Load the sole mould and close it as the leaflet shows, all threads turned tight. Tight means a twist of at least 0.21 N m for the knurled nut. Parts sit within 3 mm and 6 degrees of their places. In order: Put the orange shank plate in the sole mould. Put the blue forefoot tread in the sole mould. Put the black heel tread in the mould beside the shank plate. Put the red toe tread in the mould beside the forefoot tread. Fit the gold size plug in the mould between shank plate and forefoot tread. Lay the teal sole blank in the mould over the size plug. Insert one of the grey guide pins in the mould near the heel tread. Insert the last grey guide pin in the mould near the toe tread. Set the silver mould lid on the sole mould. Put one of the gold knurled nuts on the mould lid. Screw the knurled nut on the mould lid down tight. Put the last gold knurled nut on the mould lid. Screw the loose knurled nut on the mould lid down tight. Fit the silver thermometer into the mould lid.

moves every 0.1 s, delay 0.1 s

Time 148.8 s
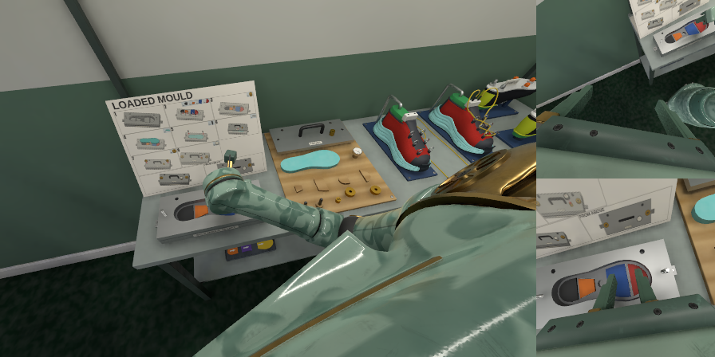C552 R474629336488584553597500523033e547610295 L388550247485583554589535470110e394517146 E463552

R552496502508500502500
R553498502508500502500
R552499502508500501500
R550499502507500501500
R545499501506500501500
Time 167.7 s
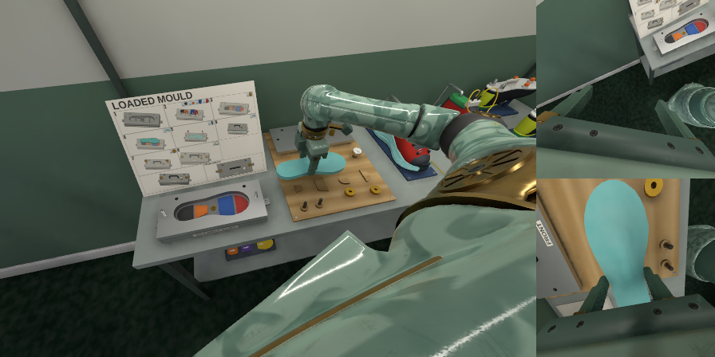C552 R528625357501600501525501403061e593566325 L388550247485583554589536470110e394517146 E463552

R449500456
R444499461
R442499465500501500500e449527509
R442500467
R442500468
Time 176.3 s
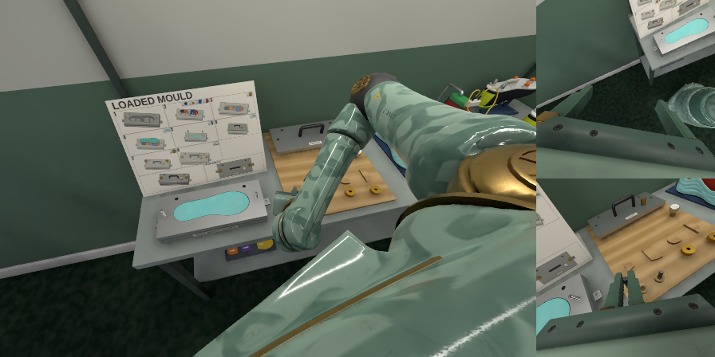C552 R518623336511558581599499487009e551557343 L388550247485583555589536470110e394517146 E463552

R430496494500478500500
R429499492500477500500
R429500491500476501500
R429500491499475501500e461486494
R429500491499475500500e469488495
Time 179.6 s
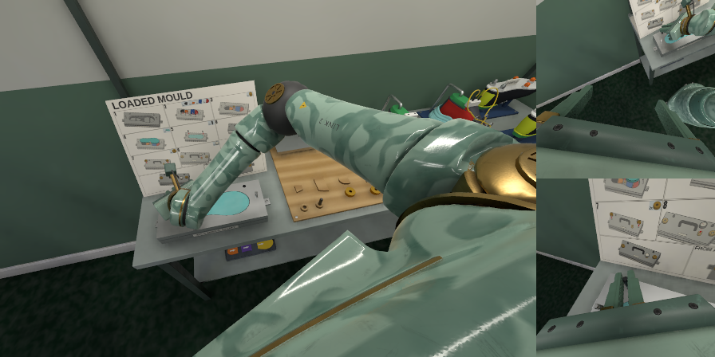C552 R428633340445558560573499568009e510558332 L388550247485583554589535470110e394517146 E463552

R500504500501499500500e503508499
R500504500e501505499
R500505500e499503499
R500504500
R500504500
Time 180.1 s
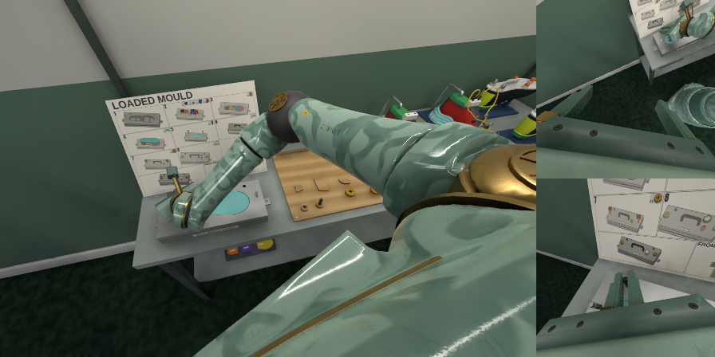C552 R428635340444557560573498569009e511560332 L388550247485583555589535470110e394517146 E463552

R500504500
hold
hold
R500501500500500500517
R501500500
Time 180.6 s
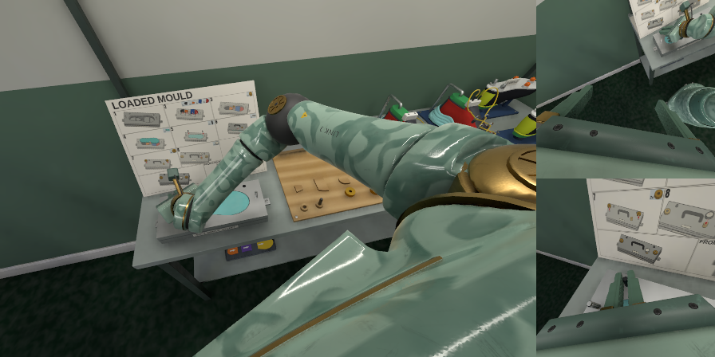C552 R428636340444557560573498569013e511561331 L388550247485583555589536470110e394517146 E463552

hold
hold
hold
hold
hold
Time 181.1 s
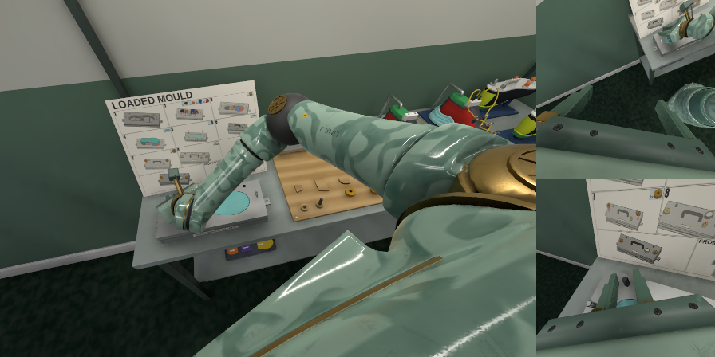C552 R428637340444557560573498569026e511561331 L388550247485583554589535470110e394517146 E463552

hold
R500486500
R504473499500501500500
R522472499500502500500
R543481499500503500500
R555490499500505500500
R560497498500506500500e541499514
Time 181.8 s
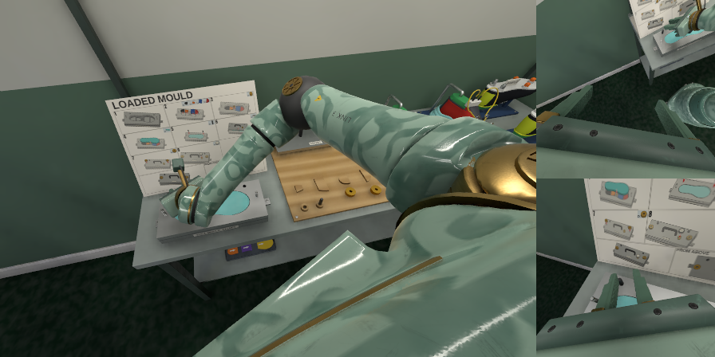C552 R437627340446557561574499567026e519555337 L388550247485583555589535470110e394517146 E463552

R561500498500506500500e541502510
R561501498500506500500e544503508
R561502498500506500500
R563501498500506500500e555511501
R563501498500507500500e558513497
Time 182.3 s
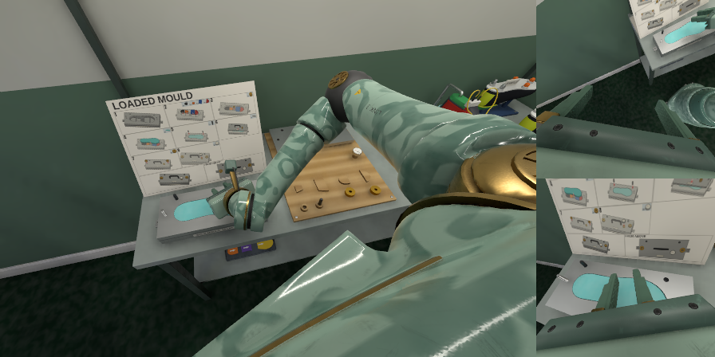C552 R468626339452557566581499559026e541556342 L388550247485583555589535470110e394517146 E463552

R563501498501507500500e561513491
R561500498501506500500e559506487
R562500498501506500500e562502482
R562501497500507500500e563499477
R562501497500506500500e559493473
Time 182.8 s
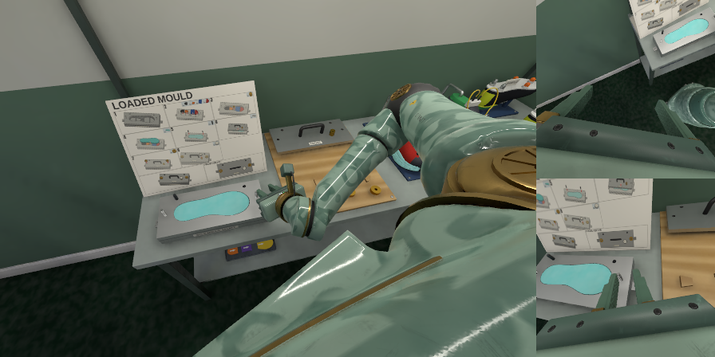C552 R500626337459557571587500550026e573560338 L388550247485582555589535470110e394517146 E463552

R561500498500505500500e556485470
R560500498500505500500e551479469
R554500498500504500500e543477470
R545500498501503500500
R531503499
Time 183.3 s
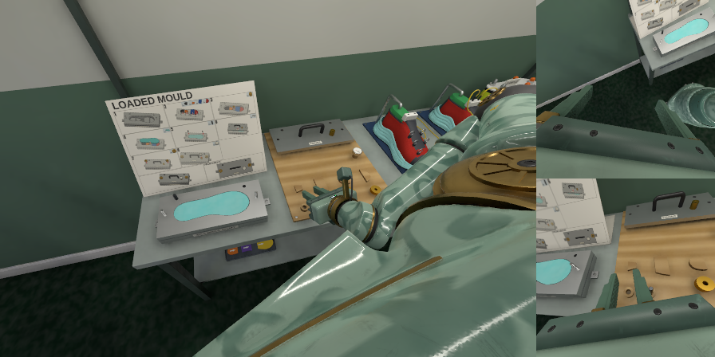C552 R531626336466557575591500541026e602551322 L388550247485582555589535470110e394517146 E463552

R518506499500501500500
R508504500
hold
R500500500
hold
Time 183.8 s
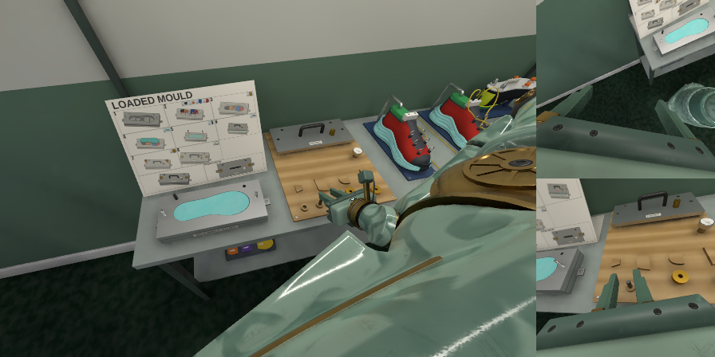C552 R541627336467557575592500540026e607547318 L388550247485583555589535470110e394517146 E463552

R500501500
R498504503
R497509506
R496515508
R496519508
R497519505
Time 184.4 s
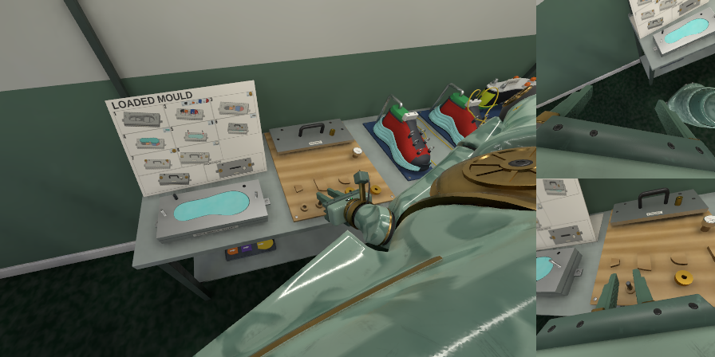C552 R539632338467557576592500540026e603551321 L388550247485583554589535470110e394517146 E463552

R499517502
R500513500
R501509500
hold
R500501500
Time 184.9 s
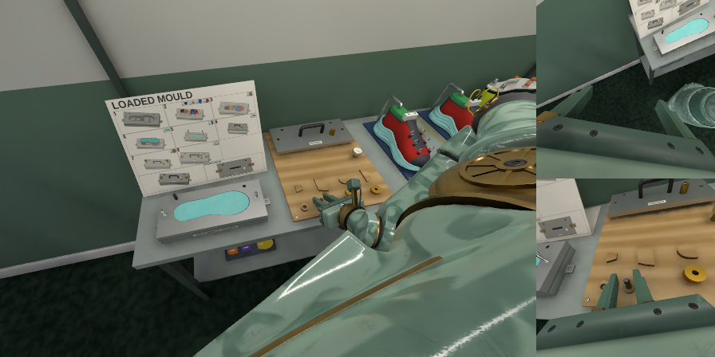C552 R539640339467557576592500540026e600556323 L388550247485583554589535470110e394517146 E463552

hold
hold
R500500500499500500474
hold
hold
hold
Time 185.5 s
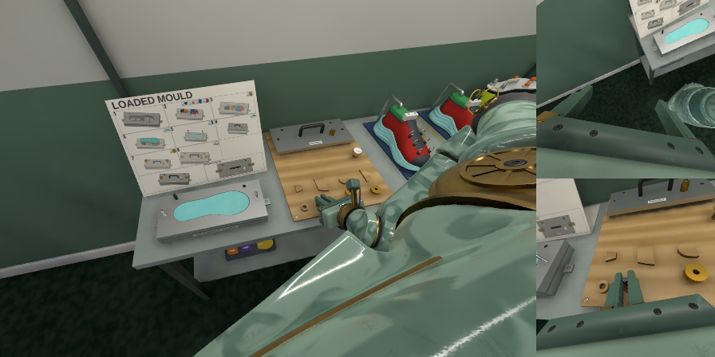C552 R539640339467558575592500540009e600555323 L388550247485583554589535470110e394517146 E463552

hold
hold
R500487500
R498473500
R489462502
R477459506
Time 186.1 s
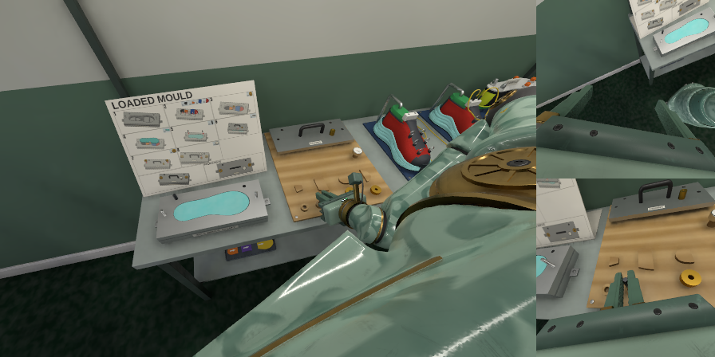C552 R538633339468558575592500540009e603552321 L388550247485583554589536470110e394517146 E463552

R464469510
R453483513
R448493514e459521528
R447498513
R453499512
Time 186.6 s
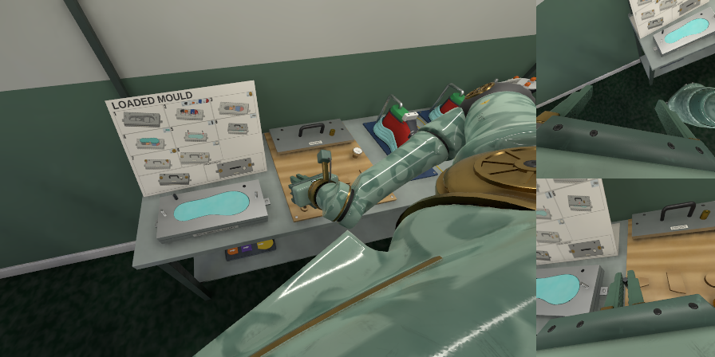C552 R513622346468557575592500540009e590556330 L388550247485583554589536470110e394517146 E463552

R461500509
R472500507
R481499505
R490499502
hold
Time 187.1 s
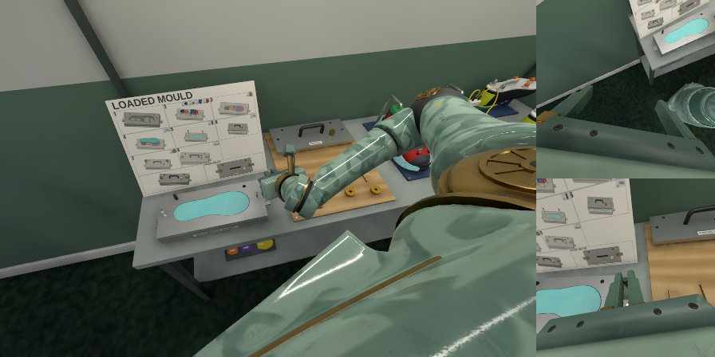C552 R500622350468558575592500540009e578561335 L388550247485583554589535470110e394517146 E463552

hold
hold
R492500501
R483500502
R473499504
R467500505e468506508
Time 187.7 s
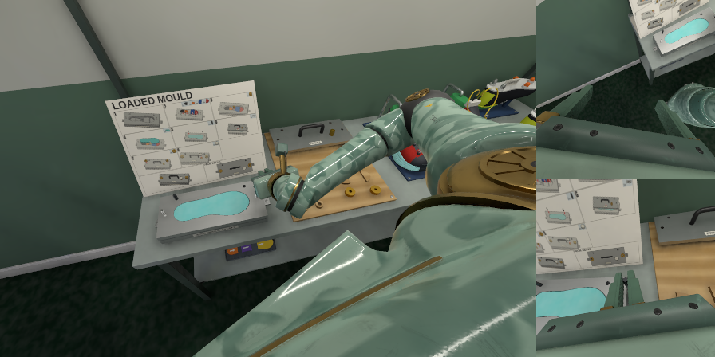C552 R493622351468557575592500540009e572563337 L388550247485583554589536470110e394517146 E463552

R465504505
R468509505
R479516503
R491521500
R498519499
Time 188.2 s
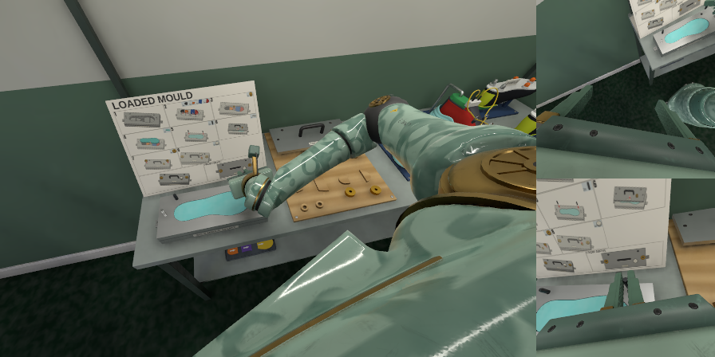C552 R480627353468558575592500540009e560567339 L388550247485583554589535470110e394517146 E463552

R500513500
R500506500
hold
hold
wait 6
R500502500
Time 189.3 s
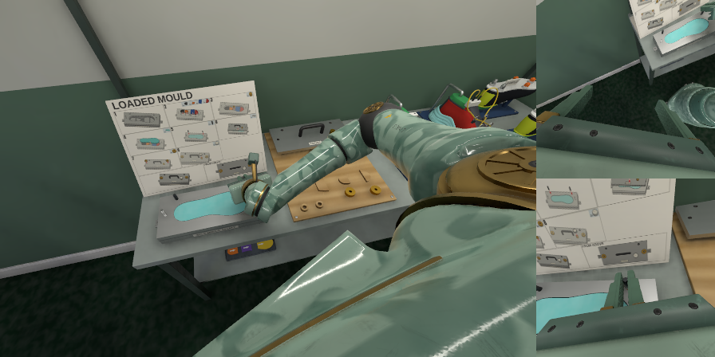C552 R480632353467557575592500540009e558569338 L388550247485583554589535470110e394517146 E463552

R500504500
R500505499
R501505499
R501505500
R500505500
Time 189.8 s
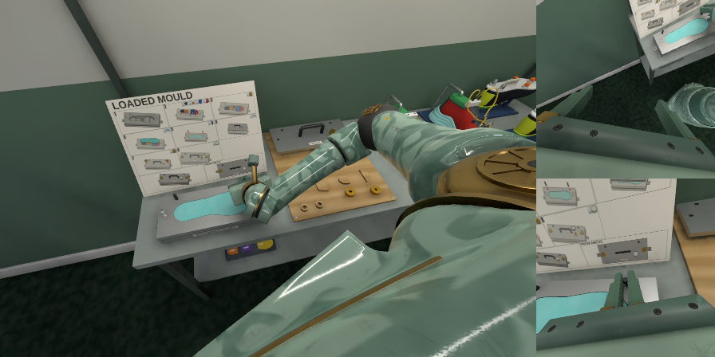C552 R479634353467557575592500540009e557570337 L388550247485583554589535470110e394517146 E463552

R500505500
R501504500
R501504500
R500503500
hold
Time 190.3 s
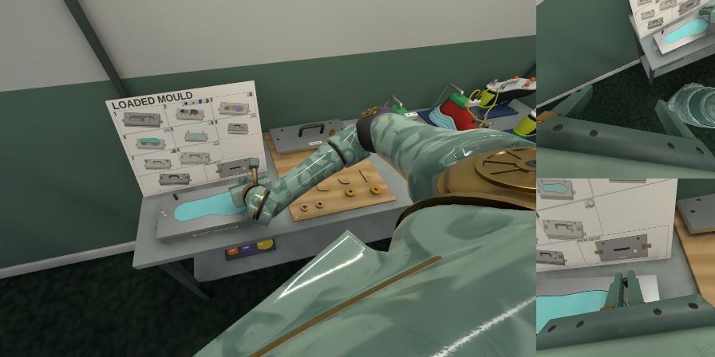C552 R480636353467557575592500540009e557571337 L388550247485583554589535470110e394517146 E463552

hold
R500500500499500500517
R500499500
R500498500500500500500
hold
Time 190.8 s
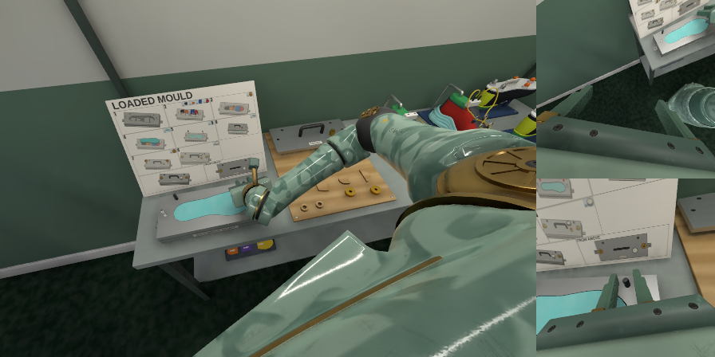C552 R479636353467558575592500540026e557571337 L388550247485583554589535470110e394517146 E463552

hold
hold
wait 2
R501486499499501501503
R504473500498503502500e508487505
R521468503494508505500
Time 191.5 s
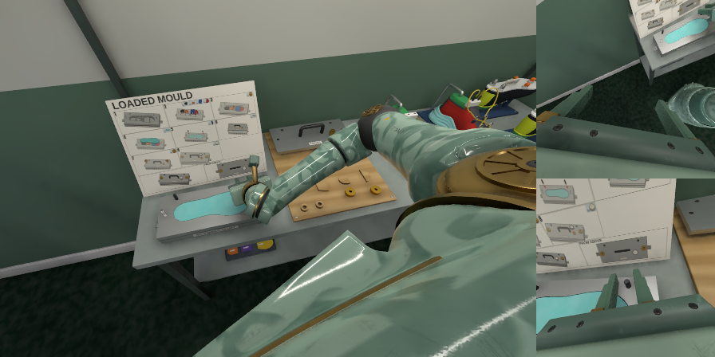C552 R480631353468558575592502538029e559569338 L388550247485583554589535470110e394517146 E463552

R539471504490514509500
R553483505488518513500
R560495507487520515500
R563501507487522518500
R562501508487523520500
